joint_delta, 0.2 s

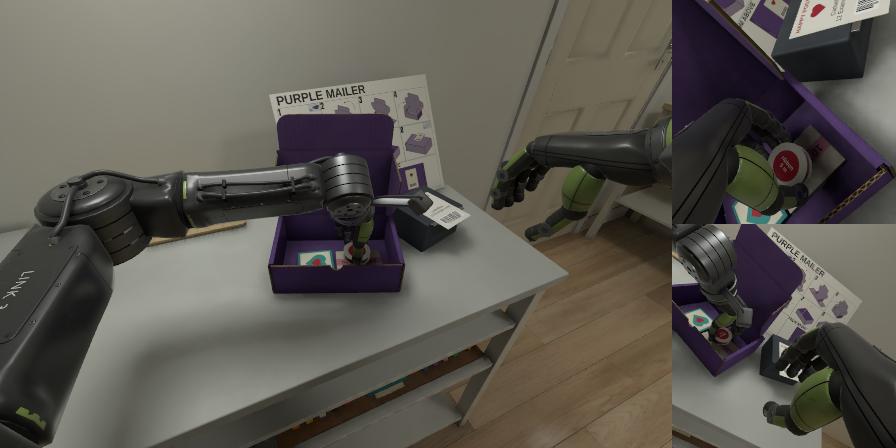R joints 89 53 -55 117 85 -74 29, 457 -127 235, 15 20 -97, 77 59 25, 36, tips 15 21 125, 21 72 126, 4 72 125, -13 72 122, -28 75 109. L joints 91 28 -89 96 57 -80 72, 561 77 47, -3 1 -100, -100 -3 3, 46, tips 16 -14 125, 21 -74 126, 4 -75 126, -13 -67 122, -28 -69 110. Torso joints 255. Base. Head 13 37. Camera 107 19 458, 77 18 -61, 22 -97 0

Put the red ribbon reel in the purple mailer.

R500500500500500500500501t500500500m500500500r500500500l500500500 L489501496502487507506485t500488499i499508499m501504498r500500500l500500500 B500500500 E500500
